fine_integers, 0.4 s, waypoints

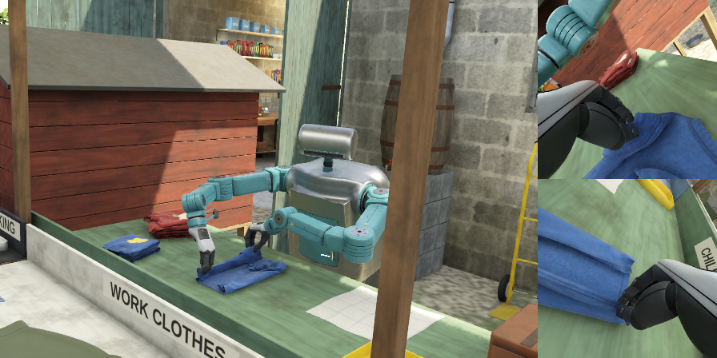R 654 -61 45, -4 -13 -99, 27 95 -14, 0, tips 15 43 122, 20 56 125, 4 53 124. L 418 -77 62, 1 -28 -96, -4 96 -28, 0, tips 16 -44 122, 20 -59 125, 5 -55 124. Base. Camera 1714 1291 718, -69 -70 -20, -72 69 6
65422,-6121,4462,-4352,-30860,2142,0,1517,4309,12239,2049,5560,12496,419,5349,12386,41768,-7687,6168,-617,31048,-4381,0,1612,-4384,12208,2035,-5855,12486,458,-5520,12385,0,0,0

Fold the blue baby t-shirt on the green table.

65550,-4247,3862,-4293,-30483,4086,0,1778,6331,11309,1972,3911,11781,484,4792,12136,41636,-5004,5515,-607,30526,-6870,59,1783,-6239,11357,1984,-4120,11761,479,-4919,12080,-40,-1,1
